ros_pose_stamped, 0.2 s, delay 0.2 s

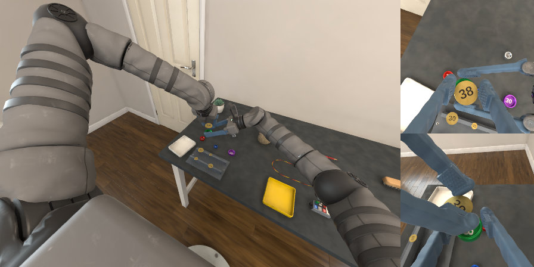R 589 233 114, -13 84 -53, 99 15 0, 44. L 587 234 167, 51 5 -86, 10 -100 0, 37. Camera 94 37 592, 65 33 -68, 45 -89 0
right_pose: {position: {x: 0.5889, y: 0.2331, z: 0.1136}, orientation: {x: -0.569, y: -0.665, z: -0.315, w: 0.368}}
right_gripper: {position: 0.0436}
left_pose: {position: {x: 0.5867, y: 0.2342, z: 0.1666}, orientation: {x: -0.963, y: -0.048, z: -0.264, w: 0.012}}
left_gripper: {position: 0.0365}

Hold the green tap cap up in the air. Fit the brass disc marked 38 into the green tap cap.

right_pose: {position: {x: 0.5847, y: 0.2334, z: 0.1147}, orientation: {x: -0.563, y: -0.669, z: -0.310, w: 0.373}}
right_gripper: {position: 0.0368}
left_pose: {position: {x: 0.5876, y: 0.2361, z: 0.1310}, orientation: {x: -0.962, y: -0.056, z: -0.268, w: 0.016}}
left_gripper: {position: 0.0318}
